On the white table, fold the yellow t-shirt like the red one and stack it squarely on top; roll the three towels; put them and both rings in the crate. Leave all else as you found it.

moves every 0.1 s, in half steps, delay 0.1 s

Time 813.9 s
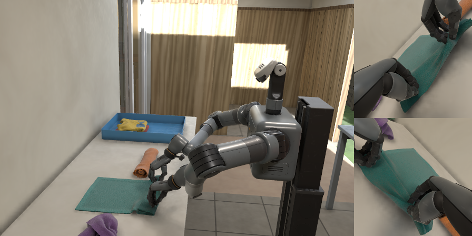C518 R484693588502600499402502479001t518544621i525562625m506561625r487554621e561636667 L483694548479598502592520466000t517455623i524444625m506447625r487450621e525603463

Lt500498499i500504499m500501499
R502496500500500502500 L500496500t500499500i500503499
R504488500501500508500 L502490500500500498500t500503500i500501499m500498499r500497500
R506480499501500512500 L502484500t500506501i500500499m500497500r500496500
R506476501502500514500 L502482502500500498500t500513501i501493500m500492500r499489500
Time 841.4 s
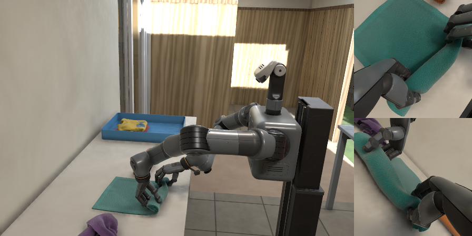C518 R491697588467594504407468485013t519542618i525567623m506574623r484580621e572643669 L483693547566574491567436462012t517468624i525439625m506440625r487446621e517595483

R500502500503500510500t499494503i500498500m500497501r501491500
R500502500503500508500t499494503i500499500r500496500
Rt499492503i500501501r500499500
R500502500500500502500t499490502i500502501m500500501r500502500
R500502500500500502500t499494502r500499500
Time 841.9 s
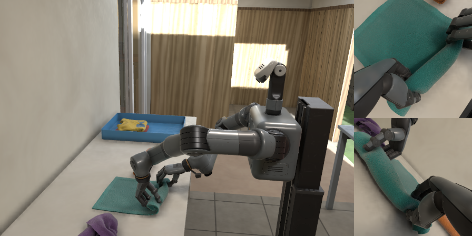C518 R491697587460592506409461485017t518534622i525566624m506568624r486566621e573645668 L483693547566574491567436462012t517468624i525439625m506440625r487446621e517595483

R500502500500500502500t500499500m500501500r500497500e496496500
R500502500500500502500t500507499i500497500m500499500r500496500
R500502502500500502500t501512497i500494499m500497499
R500500500t501512497i499493498
Rt501506499i500496499r500498500
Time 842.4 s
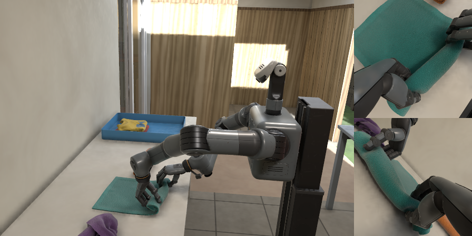C518 R491698588458591506410460485017t517533622i525566624m506568624r486564621e573645668 L483693547566574491567436462012t517468624i525439625m506440625r487446621e517595483

Rt500498501i500500501m500500501
Ri500501500
Rt499500500i500499500m500499500r500499500
R500500500500500502500t500502499i500497499m500498499r500498500
Rt500503499m500498499
R500502500500500502500 L500496500501500506500t500501500i500499500m500498500r500497500
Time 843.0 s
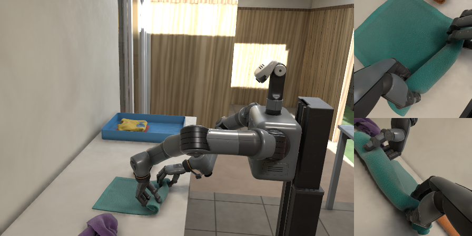C518 R491697588458590506410459485015t517534623i525565624m506567624r486561621e573645668 L483693547566574491567436462012t517468624i525439625m506440625r487446621e517595483

Rt500504500 L500492500502500514500t500507500i501492500m500491500r499492500
Ri500497500 L500492498501500512500t500512500i501487500m500486500r498481500
L500496500t500502500i500496500m500496500r499491500
Rm500498500 L498498500501500506500t500501500i500499500m500499500r499495499
Rt500502499r500499500 L498494500502500514500t500499500m500501500r500499499e508474495
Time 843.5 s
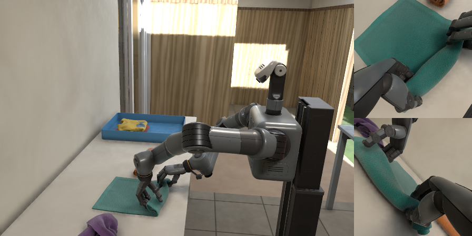C518 R491697587457590506411458485014t517535623i525564624m506566624r486560621e573645668 L482692547561579491571441462030t517476624i526430625m506430625r486433622e518592481

L502492498502498522500t500507500i501494500m500494500r499493500
L508496499503500526500t500500499i500499500m500499500r500499500
Rr500499500 L510500499503500528500t500504500i500496500m500496500r500496500
Rt500501500i500499500 L512500499505500528500t500508500i501493500m500492500r499492500e514480478
L510502499505500528500t500515500i501487500m500486500r499487500e514502462
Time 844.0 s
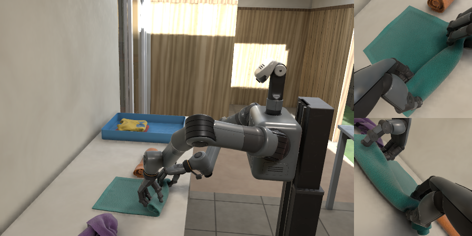C518 R491697588457590506411458485013t517534623i525564625m506565624r486560621e573645668 L483692547544589493581457461033t517477624i526428625m506428625r485429621e521584479

Rt500501500 L510504499505500530500t500501500i500498500m500496500r500499500e513520456
Rt500501500i500499500 L508504499505500530500t500501500i500500499r500501500
Rt500500501 L508502499505500530500t500504500i500497500m500498500r500496500
L508504499503500532500t500512500i501489500m500490500r499488500
Rt500501500 L506504499503500532500t500504500i500499500m500498500r500499500
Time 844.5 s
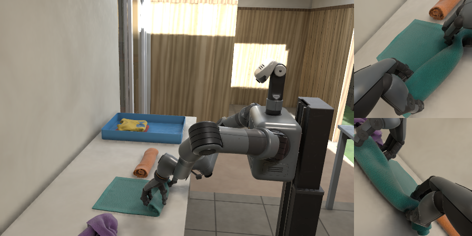C518 R491697588457590506411458485015t517533624i525564625m506565624r486559621e573645668 L484693547519598497590481460050t517486624i527420625m506420625r485421621e524588469

Rm500498500r500499500 L506504499505500528500t500502500i500498500m500498500r500498500
Ri500498500r500498500 L506504499505502526500t500503500i500497500m500497500r500497500
L504504500503502526500t500509500i501489500m500490500r499489500
L506504499503500526500t500502500i500497500m500497500r500497500e505530487
L506506499505500524500t500505499i500495499m500495499r500495500
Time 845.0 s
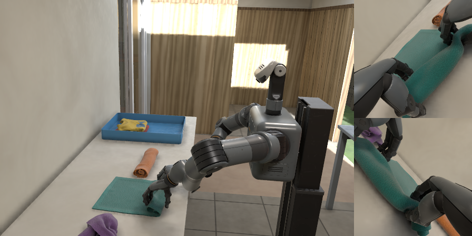C518 R491697588457590506411458485014t517533624i525563625m506564625r486558621e573645668 L485693547493600501591507459069t517496624i527411625m506410625r484410621e527599461

L506508499505500524500t500502499i500499499m500498499r500498500
L504508500502500522500i500498500
L504510500502500518500t500501500
L502508500501500512500
hold
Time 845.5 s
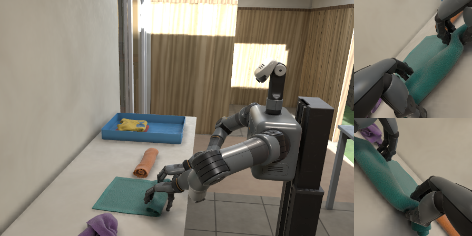C518 R491697587457590506411458485014t517533624i525563625m506564625r487557621e573645668 L486695547474596503588525460077t517500623i528407625m506406624r483406621e528607459

L500504500
Lt501500500
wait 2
Lt502499500m500501500
L498504500500500502500t501499500r500505500
L498504500500500504500t501491501i500504500m500503500r501506500
L498506498500500504500t502479500i499511500m500506500
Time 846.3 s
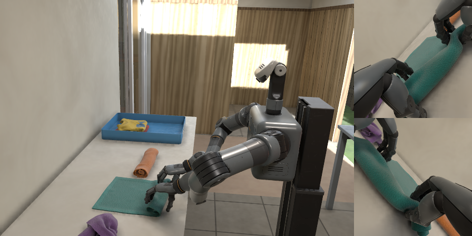C518 R491697587457590506411458485014t517533624i525563625m506564625r487557621e573645668 L486695547470595504587529460077t516500623i528407625m506407624r483409621e528608459

L498506498500500504500t502475500i499513501m500507500r500503500
L498506498501500506500t502470495i499517499m500511499r500504500
L498502500501500506500t502469491i498521497m500515498r501509500
L498502500503500506500t502476492i498519496m500516498r501513500
L500500500503500508500t501490497m500513499r501515500
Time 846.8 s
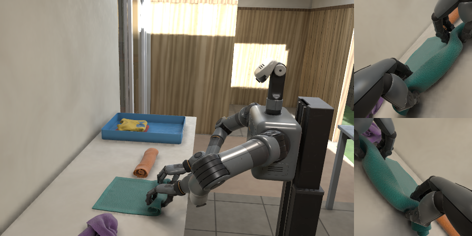C518 R491697587457590506411458485014t517533624i525563625m506564625r487557621e573645668 L486696547466594504585533460016t519460618i525432623m506423623r484418621e528610459

L500502500501500508500t500501501i500505499m500508500r501513500
L500502500501500508500t499504502i500504500m500504501e495504509
Lt499507503i500502500m500501501r500503500e496500504
L500502500500500502500t498513504i500497501m500499501r500499500
L500502500500500502500t499515504i500496501m500499501
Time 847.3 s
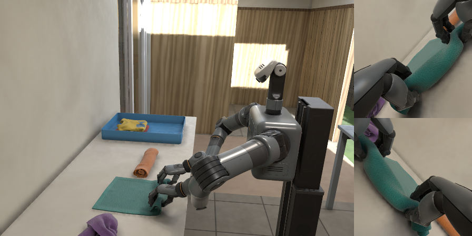C518 R491697588457590506411458485014t517533624i525563625m506564625r487557621e573645668 L485696547460592506583539461015t518464621i525434624m506432624r486433621e528612459

Lt499508502i500499501m500501500r500501500
L500500500500500502500t500498500m500501500r500504500
L500502500500500502500t501487497i499507499m500503499
L500502500500500504500t502475492i499512496m500506498r500503499
Lt504469487i499517494m500509497r500502499
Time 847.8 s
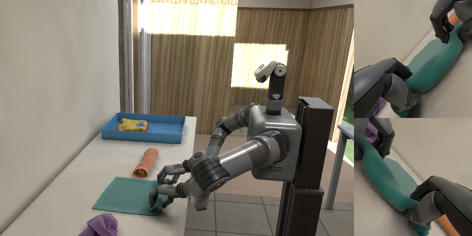C518 R491697588457590506411458485014t517533624i525563625m506564625r487557621e573645668 L485697547458591506583541461015t517466622i525435624m506433624r486435621e528613459

L500500500500500502500t502482493i499511497m500506499r500502500
Lt501491497i499507498m500503499r500502500
Lt501498500i500504500m500502500r500503500
Lt501499500i500503500
Lt500499500m500502500r500502500
Lt500500501i500502499r500502500
R500500500500500498500 L498500500500500498500t500501501i500501500m500501500
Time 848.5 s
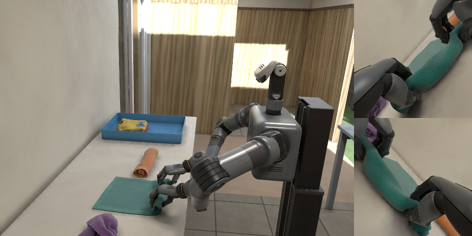C518 R491697587457590506411458485014t517533624i525563625m506564625r487557621e573645668 L485696547457590506582542461010t517463622i525436624m506436624r486440621e528613459

R496500500499500488500t500501500r500501500 L496500498499500488500
R494498501498500478500t500499500m500498500r500503500 L494498499496500478500i500502500r500501500
R494498501495500472500r500505500 L494496501495500474500m500501500
R494498501495500472500m500498500r500503500 L494496503497500472500
R492498501497500472500i500498500m500498500e486488502 L494496501497500472500m500502500r500501500e495462509
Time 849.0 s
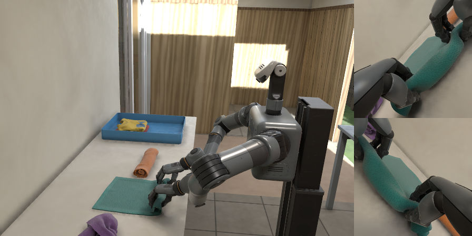C518 R491697588469595504406470485015t517531624i525563625m506563625r486560621e570642669 L485696547469595504587530460012t517465623i525437625m506436624r486441621e528609459

R492498501497500472500t500501499e474474499 L492496501497500472500
R494498501497502472500e468466499 L494496501495500472500
R494498501497502472500t500502499i500499499 L494498501495500472500i500502500
R494498501495500472500 L494496501497500472500t500497499
R496496500495500472500t500503499 L494496501497500472500
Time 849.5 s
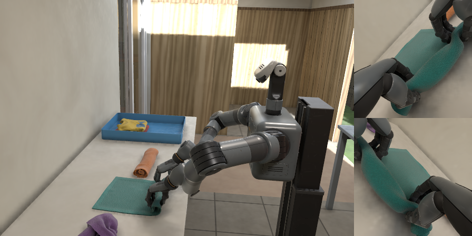C518 R490697588494600501401494486014t517531624i525561625m506561625r486561621e564636668 L484696547495600501591505459012t517466623i525437625m506438624r486442621e526599462

R496496500495500472500 L494496501495500472500t500498499r500501500
R494496501495500472500 L494496501495500472500t500499500
R494496501497500472500 L494496501495500472500
R496496500497500472500t501503500i500499500m500499499 L494496501495498472500t500499500i500501499
R494496501495500470500 L494496501495498472500
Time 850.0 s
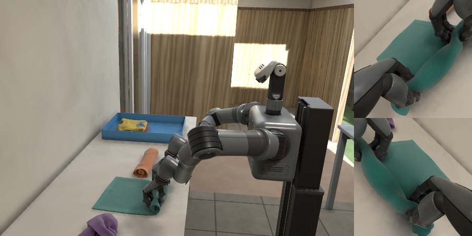C518 R489696588520598497403520486014t516531623i525562624m506561625r486561621e557631666 L483695547520598497589480459012t517466623i525438625m506438624r487443621e523589470

R494496501495500470500 L494496499495498470500e490484535
R494498501495500470500 L494496501497500470500t500499500
R494498499497500470500m500501500 L496498500497500470500i500501500
R494496499497500470500i500498500 L496498500495500470500t500498499
R494496501495500470500e471492473 L496498500495500468500
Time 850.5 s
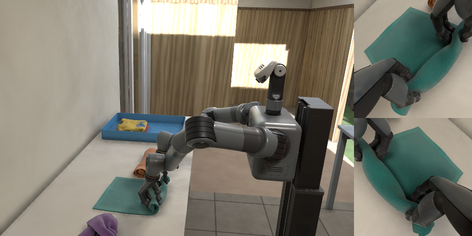C518 R488695588546589494412545485013t517532624i525562625m506561624r486561621e551629661 L482694547545589494581456461013t517467624i525438624m506438624r487443621e520586479

R494498501495500470500 L494498503497500468500
R494500501495500470500 L494500501497500470500
R492500501497500470500m500499501 L494502501495500468500t500496499i500502500m500501500
R490500501497500468500 L492500501495500468500
R488500501495500468500 L490500501495500468500
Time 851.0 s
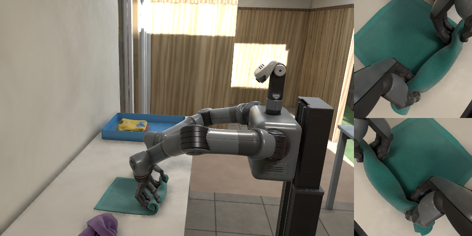C518 R488694588569572490428567482013t517532624i525561625m506562624r486561621e543628653 L482693547569572490565433463012t517466623i525438624m506438624r487443621e517596485

R490500501495500470500 L490502501497500470500
R494500501498500482500t500502499 L496502502498500480500t500498500
R500500500499500494500m500499499 Li500501500
Lt500499500
hold
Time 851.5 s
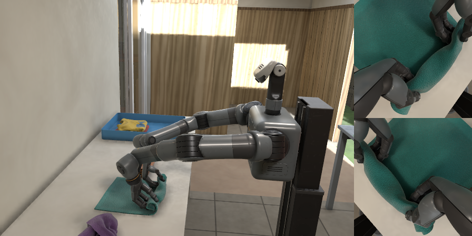C518 R486694588582556488443580480013t517532623i525561625m506561625r486561621e538629644 L480693548582556489549420465011t517466623i525438625m506438624r487443621e514605493

hold
Rt500501500
R496500500t500498500i500502499m500503500r500503500 L494500501500500502500t500499500
R490498501500500504500i500503499 L490500501500500504500t500501500i500499500m500499500r500497500
R488498501501500508500t500496500i500505500m500505500r500504500 L488500501501500508500t500505500i500497500m500496500r499492500e498492504
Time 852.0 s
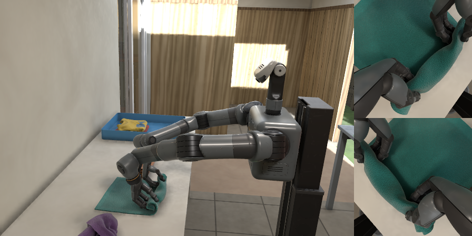C518 R486694588582556488443580480014t517532623i525562625m506562624r486562621e538629644 L480693548582556489550421465011t517466624i525438625m506438624r487443621e514605493

R488500501501500510500i500504500m500503500 L488500501501500510500t500506500i500496500m500496500r499491500
R488500503503500510500t500496500i500504500m500504500r500504500 L488498501501500510500t500506500m500497500
R488500501503500510500i500502500 L488500501501500510500t500505500i500497500m500497500r500495500
R488498501501500510500t500496500i500503500m500504500r500504500 L488500501501500510500t500504500i500497500m500496500r500496500
R488500501501500508500 L488500501503500508500t500503500i500496500m500496500r500496500
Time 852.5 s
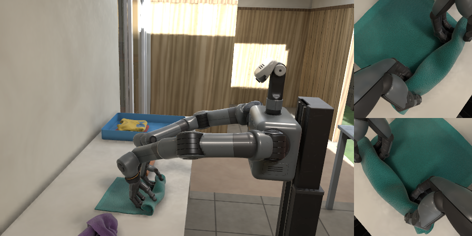C518 R482694589577563489436575481025t517526623i525568624m506568624r486568621e538628645 L477693548577563489556425465023t517473624i525434625m506434624r486433621e514603493

R488500503501500512500t500496500i500503500m500503500r500503500 L488500501503500510500t500503500i500496500m500495501r500496500
R488498501502500518500 L488500501502500518500t500503500m500495501r500496500
R490496503502500520500t500497500i500503500m500503500r500503500 L490498501502500522500t500504500i500497500m500494501r500495500
R490498501504500522500 L490496501502500522500r500496500
R488498501504500520500t500497500i500503500m500503500r500503500 L488498501502500520500t500503500i500497500m500494500r500497500
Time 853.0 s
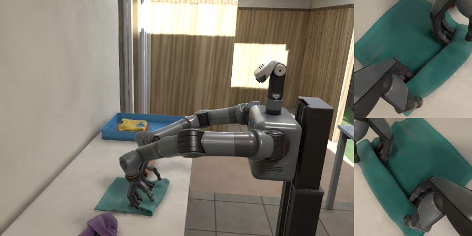C518 R479694589568573490427566482033t517522623i526572624m506572624r485572621e540628648 L473693548568573490566434463033t517478624i526428625m506428625r485428621e515599489

R488498501502500520500e508492517 L486498502504500520500m500496500r500499500e505476491
R488500503502500520500t500498500i500502500m500502500r500502499e512492521 L488500501504500520500t500502500i500498500m500499500r500499500
R490498503503500524500 L490498501503500524500
R492498503505500526500t500498500i500501500m500502500r500502500 L492498501503500526500t500502500i500499500r500499500
R492498501505500526500m500501500 L492498501503500526500
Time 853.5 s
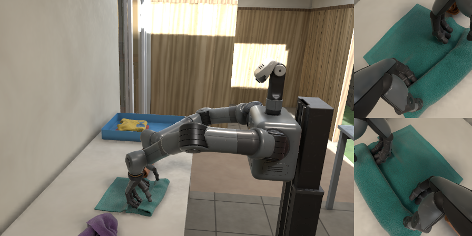C518 R475694590552585493415551484039t516519623i526575624m506575625r485575621e543627653 L469693549552585492577449461041t517481624i526425625m506424625r485425621e517593486

R494500501502500520500 L494498501504500520500
hold
L498500500500500502500
hold
L500500500
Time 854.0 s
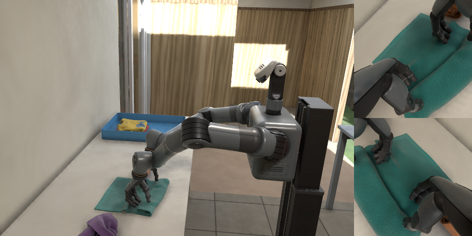C518 R473694590540591494409539485042t516518623i526575624m506576625r485576621e545627656 L467693549540591494583461460042t517482624i526424625m506424625r485424621e518589485

R506494497500504500500t500497500i500504500m500503500r500503500 L504496500500504500500t500504500i500496500m500497500r500496500
R518488496500510500500 L506490501500508500500
R526484497500512500500t500495500i500505500m500505500r500505500 L508482501500512500500t500504500i500496500m500496500r500496500
R528484499500514500500t500495500i500504500m500505500r500504500 L508480501500514500500t500504500i500496500m500495500r500496500
R526488497503512506500t500495500i500504500r500504500 L510486499501510508500t500504500i500496500r500496500
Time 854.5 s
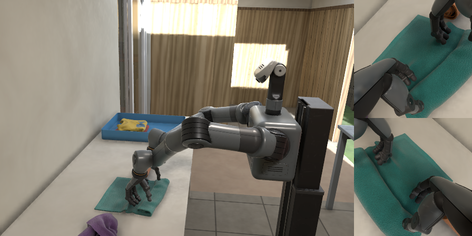C518 R476692590540591492408539490048t516515623i527579624m506579625r485580621e547626658 L468691549540591492581461456049t517486624i526421625m506421625r484420621e518588484

R524494497506506517500t500494500i501506500m500505500r499506500 L514492496504506518500t500506500i501494500m500494500r499494500
R524498495507500525500t500496500i500504500r500504500 L521496494507502525500t500504500i500497500m500497500r500497500
R526498495507500527500t501493500i501507500m500507500r499507500 L528498495507500527500t500507500i501493500m500493500r499493500e518490460
R526498495507500527500t501497500i500503500m500503500r500503500 L528500497507500527500t500504500i500496500m500496500r500496500e516522444
R524500495507500527500t500493500i501507500m500507500r499507500 L524502497507500527500t500508500i501492500m500492500r499492500e517540436
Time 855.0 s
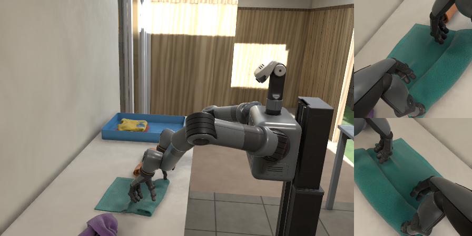C518 R482690589523597494403523496063t516507623i527587624m506587625r484587621e553627664 L472689549523597494584477451063t517493624i527414625m506414625r484414621e522583478

R520504496507500527500 L520504498509500527500e518544442
R516508498507498527500 L516506498509500527500
R512510499507500527500t500498500m500502500e517514506 L514508498507500527500
R512510499507500525500e515514504 L512510497507500527500
R512510499509500525500 L510512497507502527500
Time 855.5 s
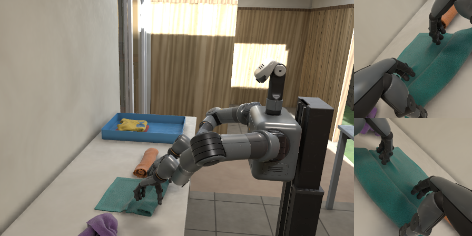C518 R486691588498600500400498497077t516500623i528594624m506594625r483594621e559631667 L477690548498600500587502450078t516501624i528406625m506406625r483406621e526595463

R512512499509500527500 L512512497507502527500
R510512497507500525500t500503500i500497500m500499500r500499500 L510510499507500525500i500499500r500502500
R508512499505500524500t501507501i500495501m500498500 L508512499507500523500t501493501i500503501m500501500
R506514499507500523500t500502500i500498500m500499500r500497500 L506514499505500524500t500499500i500501500r500502500
R506516499507500523500t500507500i500496500m500497500 L504514500505500524500t500498499i500502499m500503499r500502500
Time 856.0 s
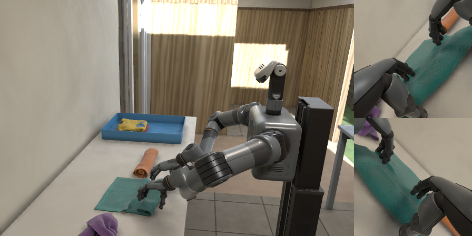C518 R488694588474596506403474496074t517502624i528591625m506593625r483593621e563637667 L479693548474596507583526451077t517500624i528406625m506406625r483407621e530608456

R504512500504500518500t500500499i500499500m500498500r500499500 L504512500504500520500t500498499i500501499m500504499r500505500
R500506500503500510500t500502500i500497500m500495500r500496500 L502508500503500512500t500497500i500503500m500505500
R498506500502500504500t500504500i500495500m500495500r500496500 L498508500t500494500i500505500m500505500r500505500e498504502
R494508501500500504500m500495500r500496500 L492510501500500502500t501494500m500505500r500505500
Rt501505500i500495500m500495500r500495500 L490510499500500504500t501494500i499509500m500505500r500505500
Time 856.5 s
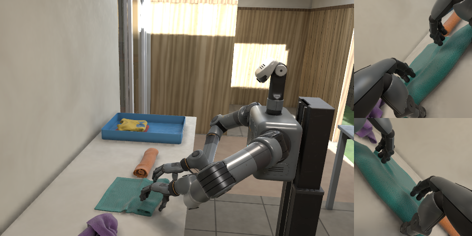C518 R489695587461592510408461495064t516506623i527587625m506588625r484589621e565642666 L479694548461592509579538452069t516496623i527411625m506412625r484413621e532614455

R494508503500500502500t501505500i500495500m500495500 L494510499t501494500i500505500m500505500r500505500
R494510503502500504500i500495500m500495500r501491500 L494510499502500504500t501494501i500505500m500505500r500505500
R494510503503500506500t501504500i500495500m500495500r500495500 L494510499503500506500t501495501i500505500m500505500r500505500
R492510503501500506500t501504500i500495500m500495500r501492500 L494510501501500506500t501491500i499506500m500505500r500505500
R492510503501500506500t501504500i500495500m500495500 L492512501501500506500t501496500m500505500r500505500
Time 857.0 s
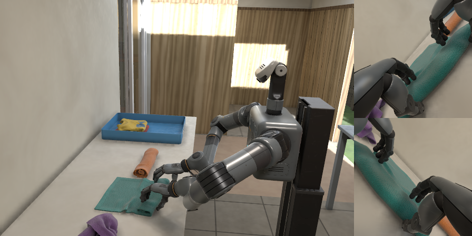C518 R488696588458590511409458494050t516513623i526579625m506581625r484580621e565642666 L479695548458590511577542452052t516488624i527419625m506419625r484420621e532616455

R492510503503500506500t500508501i500495500m500495500r500495500 L492512501503500506500t500493500i500505500m500505500r500505500
R494510503502500504500t500503501i500495500m500495500r500494500 L496510498503500506500t500497500i499505500m500505500r500505500
R496510502500500504500t500503501i500495500m500495500r501494500 L496510498501500506500t500497500i499505500m500505500r500505500
R496508502501500506500t500503500i500495500m500495500r500495500 L496508500501500506500t501498500i499505500m500505500r500505500
R496510502503500506500t501504500i500495500m500495500r500495500 L496508500501500506500t500498501i499506500m500505500r500505500
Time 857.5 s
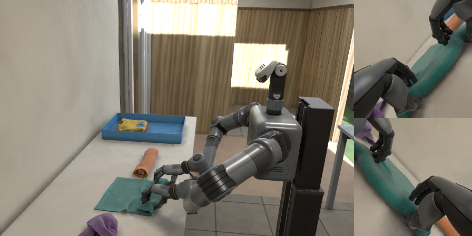C518 R488696588454588511411454494034t516521624i526571625m506573625r485571621e566644665 L478696548453588512575546453034t516478623i526428625m506427625r485428621e532618455

R496510502503500506500t501504500i500495500m500495500 L496508500501500506500t501498501i499506500m500505500r500505500
R498508500501500506500t501503500i499494500m500495500r500495500 L496508500501500506500t500498501i499506500m500505500r500505500
R498508500501500508500t500503500m500495500e498502496 L498508498503500508500t501497500m500505500r500504500
R496508502503500506500t500503501 L498508498503500506500t500497500
Rt500503500 Lt501500500i500503499m500501500r500502500
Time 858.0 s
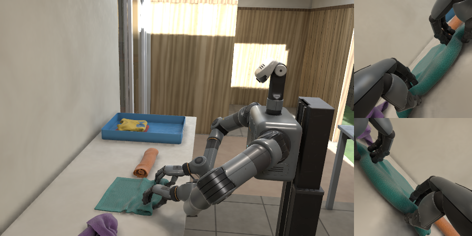C518 R488697588448584512415448493021t516528623i525565625m506566625r486564621e566645665 L478696548448584513572552454021t516472623i525436625m506435625r486436621e533621455

Rt501511497i499490497m500495498r501494500 Lt501488497i499510497m500504499r501506500
Rt503521493i499483495m500491497r501492500 Lt503478492i499515495m500507497
Rt502519494i499485496 Lt502478492i499514495r500505500
Rt502511497i499490497m500496499 Lt501486496i499510497r500503500
R500504502t502506498i499491497r500498499 Lt501491497i499508497m500503499
